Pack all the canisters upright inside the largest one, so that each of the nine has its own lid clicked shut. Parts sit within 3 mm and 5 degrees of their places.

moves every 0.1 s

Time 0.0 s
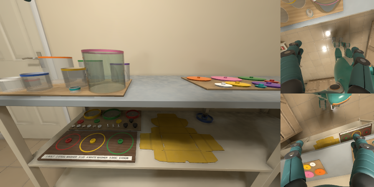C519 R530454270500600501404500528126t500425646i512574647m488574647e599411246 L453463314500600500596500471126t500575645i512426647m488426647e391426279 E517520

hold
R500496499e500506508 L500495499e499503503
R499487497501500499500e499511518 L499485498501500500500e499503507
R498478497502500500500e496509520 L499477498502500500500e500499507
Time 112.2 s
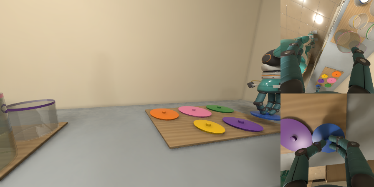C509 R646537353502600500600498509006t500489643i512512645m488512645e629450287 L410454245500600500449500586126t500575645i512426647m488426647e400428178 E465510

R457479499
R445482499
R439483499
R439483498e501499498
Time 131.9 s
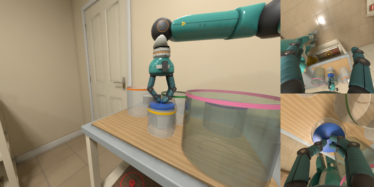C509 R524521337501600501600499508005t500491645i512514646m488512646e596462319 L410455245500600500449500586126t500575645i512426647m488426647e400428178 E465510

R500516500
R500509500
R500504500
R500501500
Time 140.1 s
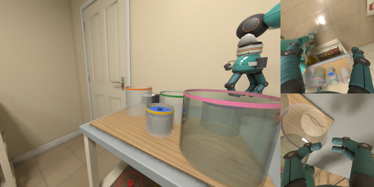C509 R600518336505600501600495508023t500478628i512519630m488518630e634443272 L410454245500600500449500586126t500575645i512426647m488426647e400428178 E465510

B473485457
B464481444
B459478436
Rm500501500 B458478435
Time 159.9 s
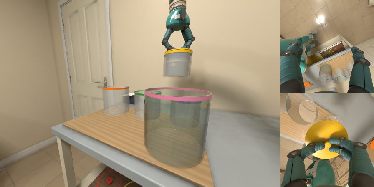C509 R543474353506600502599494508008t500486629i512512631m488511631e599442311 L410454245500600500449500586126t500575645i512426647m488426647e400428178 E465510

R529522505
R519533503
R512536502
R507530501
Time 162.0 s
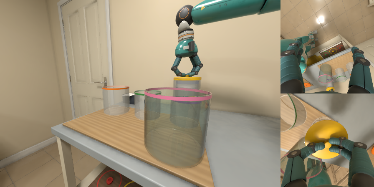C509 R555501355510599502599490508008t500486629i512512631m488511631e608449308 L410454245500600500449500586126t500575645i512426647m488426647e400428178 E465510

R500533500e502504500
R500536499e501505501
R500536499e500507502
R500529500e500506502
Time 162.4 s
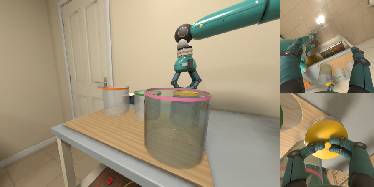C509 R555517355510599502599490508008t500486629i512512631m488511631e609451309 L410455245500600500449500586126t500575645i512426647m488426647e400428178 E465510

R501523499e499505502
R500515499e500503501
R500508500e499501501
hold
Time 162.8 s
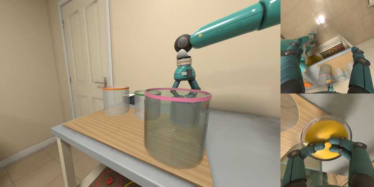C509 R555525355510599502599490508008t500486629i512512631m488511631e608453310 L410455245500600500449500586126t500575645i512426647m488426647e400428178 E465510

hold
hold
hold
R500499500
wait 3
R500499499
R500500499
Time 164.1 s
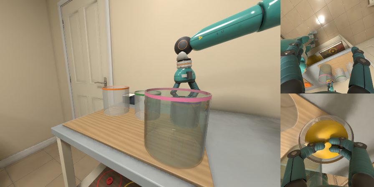C509 R556527355510599502599490508008t500486629i512512631m488511631e608454310 L410455245500600500449500586126t500575645i512426647m488426647e400428178 E465510

hold
Rt500517489
R500500500
hold
hold
R500499500
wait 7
R500500500t500512493i500488492m500489493
Rt500504498i500496498m500496498
Rt500499500i500501500m500501500
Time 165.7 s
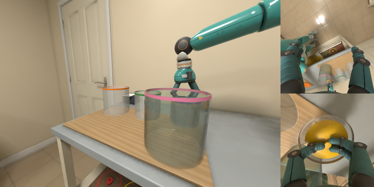C509 R556527355510599502599490508010t500486629i512512631m488512631e608454310 L410455245500600500449500586126t500575645i512426647m488426647e400428178 E465510

Rt500498500i500503500m500503500
Rt500496500i500504500m500504500
Rt500495500i500506500m500505500
Rt500495501i500504500m500504500
Rt500496501
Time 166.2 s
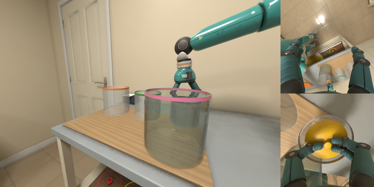C509 R556527355510599502599490508019t500481629i512518631m488517631e608454310 L410455245500600500449500586126t500575645i512426647m488426647e400428178 E465510

Ri500500499
R500499500
R500496500
R500488500t500499501
R500479500t500501500
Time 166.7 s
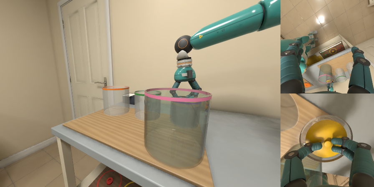C509 R556525355510599502599490508021t500479630i512517631m488518631e608453309 L410455245500600500449500586126t500575645i512426647m488426647e400428178 E465510

R500473500t500502500
R499471500
R500477500
R500485500
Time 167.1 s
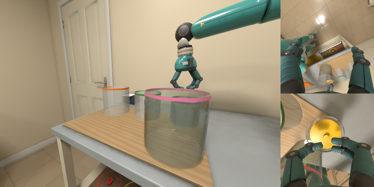C509 R556513355510599503599490508019t500481629i512517631m488518631e609451308 L410455245500600500449500586126t500575645i512426647m488426647e400428178 E465510

R500493500
hold
hold
R501500501t500499500i500501500m500501500
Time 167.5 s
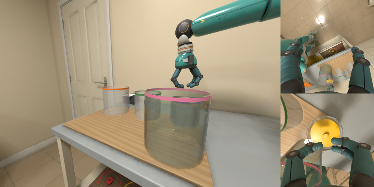C509 R556512355510599502599490508019t500481629i512517631m488518631e609451308 L410455245500600500449500586126t500575645i512426647m488426647e400428178 E465510

R507501502500500501500t500498500i500503500m500502500
R516502502499500502500
R529503504499500502500
R540504506499500503500t500499500
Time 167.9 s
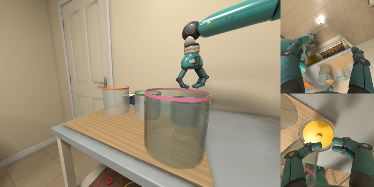C509 R565513356508600501599492508023t500479630i512520631m488519631e613451305 L410455245500600500449500586126t500575645i512426647m488426647e400428178 E465510

R548507507499500503500
R549509507499500502500
R543510506
R535509505
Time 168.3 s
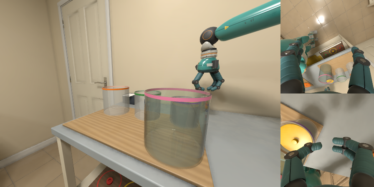C509 R582516359505600500600495508024t500479629i512520631m488519631e621451298 L410455245500600500449500586126t500575645i512426647m488426647e400428178 E465510

R525507503
R516504502
R507502501
R502501500
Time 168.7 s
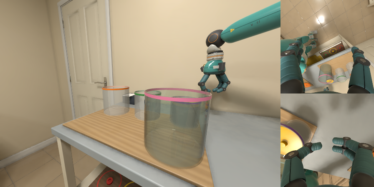C509 R590518360505600500600495508024t500479629i512520631m488519631e623452295 L410455245500600500449500586126t500575645i512426647m488426647e400428178 E465510

hold
R500500500
B500500499
B496497491
B488491476
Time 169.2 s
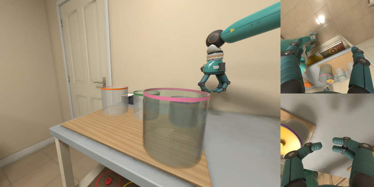C509 R590518360506600500599494508024t500479629i512520631m488519631e623451296 L410455245500600500449500586126t500575645i512426647m488426647e400428177 E465510

B480485459
B473481445
B468478436
B467477432
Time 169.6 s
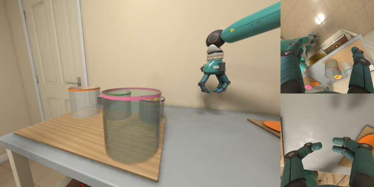C509 R590518360505600501600495508024t500479629i512520631m488519631e619452298 L410454245500600500450500586126t500575645i512426647m488426647e398428176 E465510

B467477433
B470479438
B475482447
B481487461
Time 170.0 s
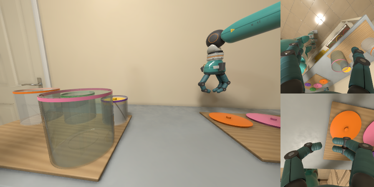C509 R590518360505600501600495508024t500479629i512520631m488519631e620452297 L410454245499600500449500586126t500575645i512426647m488426647e398428177 E465510

B490492479
B496496490
B497494487
B493488474
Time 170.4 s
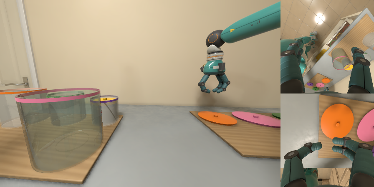C509 R590518360506600500599494508024t500479629i512520631m488519631e623451296 L409455245500600500449500586126t500575645i512426647m488426647e401428177 E465510

B488480459
B484473447
B481469439
B480468436
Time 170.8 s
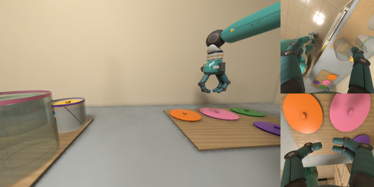C509 R590518360505600501600495508024t500479629i512520631m488519631e619452297 L410454245500600500450500586126t500575645i512426647m488426647e398428175 E465510

B480469435
B481471439
B484474447
B487479458
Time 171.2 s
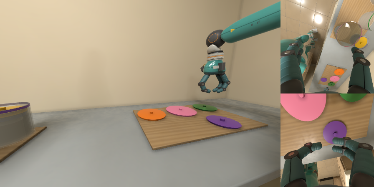C509 R590518360505600501600495508024t500479629i512520631m488519631e623452295 L410454245499600500449500586126t500575645i512426647m488426647e400428178 E465510

B492486472
B497494487
hold
hold
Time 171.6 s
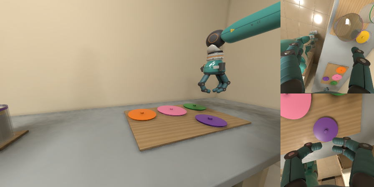C509 R590518360505600501600495508024t500479629i512520631m488519631e624452295 L410455245500600500449500586126t500575645i512426647m488426647e400428178 E465510

hold
hold
hold
hold
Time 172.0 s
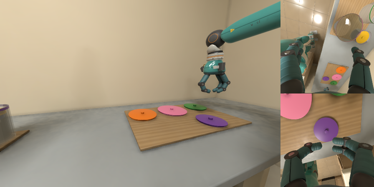C509 R590518360505600501600495508024t500479629i512520631m488519631e623452295 L410455245500600500449500586126t500575645i512426647m488426647e400428178 E465510

hold
hold
hold
R500509499
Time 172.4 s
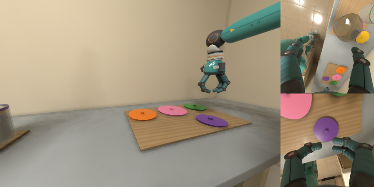C509 R590518360505600501600495508024t500479629i512520631m488519631e623452295 L410455245500600500449500586126t500575645i512426647m488426647e400428178 E465510

R500521498
R500536498
R501547497
R501548497
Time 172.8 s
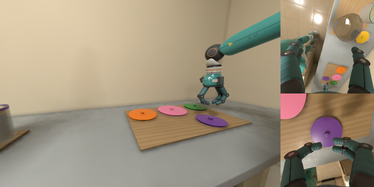C509 R590535359506600500599494508024t500479629i512520631m488519631e622453297 L410455245500600500449500586126t500575645i512426647m488426647e400428178 E465510

R500542498
R500531498
R500520499
R501510500
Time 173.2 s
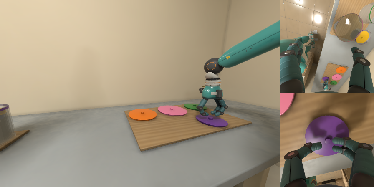C509 R590546358505600500600495508024t500479629i512520631m488519631e621456300 L410455245500600500449500586126t500575645i512426647m488426647e400428178 E465510

hold
hold
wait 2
R500501500
R501503500
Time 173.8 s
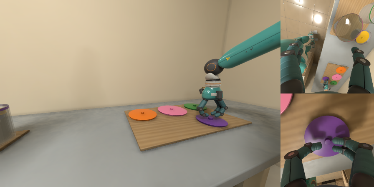C509 R590547359505600501600495508024t500479629i512520631m488519631e620456300 L410455245500600500449500586126t500575645i512426647m488426647e400428178 E465510

R501504500
R501505500
R500506500
R500506500
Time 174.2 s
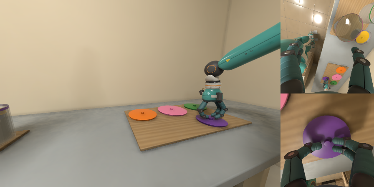C509 R590550359505600501600495508024t500479629i512520631m488519631e620457301 L410455245500600500449500586126t500575645i512426647m488426647e400428178 E465510

R500505500
R500504500
hold
hold
R500501500
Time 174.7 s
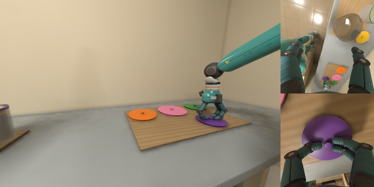C509 R590551359505600501600495508023t500479629i512520631m488519631e620457301 L410455245500600500449500586126t500575645i512426647m488426647e400428178 E465510

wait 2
Rt500505501i500495500m500494500
hold
Ri500495500
Rt500503500i500495500m500499499
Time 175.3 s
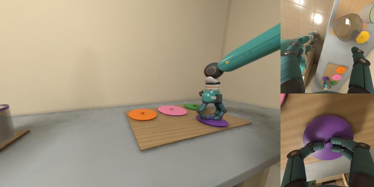C509 R590551359505600501600495508015t500484629i512516631m488515632e620457301 L410455245500600500449500586126t500575645i512426647m488426647e400428178 E465510

Ri500498500
Rt500503500i500501500
R500501500t500503501i500501500
Rt500503501
Rt500503500
Rt500503500
Rt500501499i500497499m500498499
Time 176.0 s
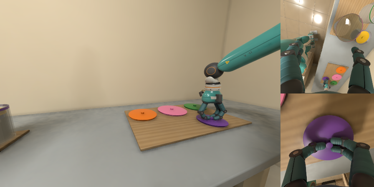C509 R590551359505600501600495508010t500489629i512516631m488516631e620457301 L410455245500600500449500586126t500575645i512426647m488426647e400428178 E465510

Rt500507495i500491496m500491496
Rt500513490i500486492m500486492
Rt500515488i500485491m500485491
R500499500t500516489
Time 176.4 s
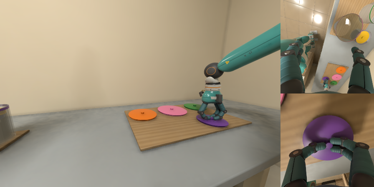C509 R590551358505600501600495508009t500489629i512515631m488515630e620457301 L410455245500600500449500586126t500575645i512426647m488426647e400428178 E465510

R500497500
R499491500
R498482500i500484491
R492471498
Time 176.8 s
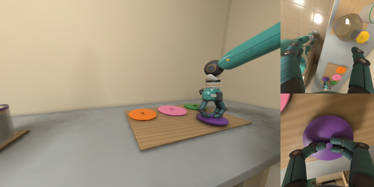C509 R590547358505600501600495508009t500489629i512515631m488515630e621456300 L410455245500600500449500586126t500575645i512426647m488426647e400428178 E465510

R482460495
R473451494
R468447493
R465446492
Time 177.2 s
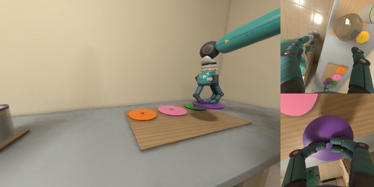C509 R582530356505600501600495508009t500489629i512515631m488515630e621453298 L410455245500600500449500586126t500575645i512426647m488426647e400428178 E465510

R465448491
R467453492
R472460493
R478470495
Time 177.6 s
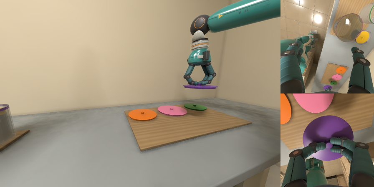C509 R566507352505600501599495508009t500489629i512515631m488515630e618451301 L410455245500600500449500586126t500575645i512426647m488426647e400428178 E465510

R485479497e491494505
R491488498
hold
hold
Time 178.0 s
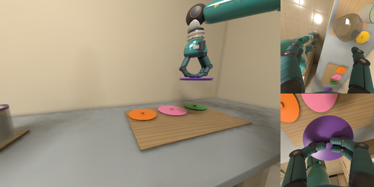C509 R562501351505600501600495508009t500489629i512515631m488515630e615449303 L410455245500600500449500586126t500575645i512426647m488426647e400428178 E465510

hold
hold
B501501502
B503506511
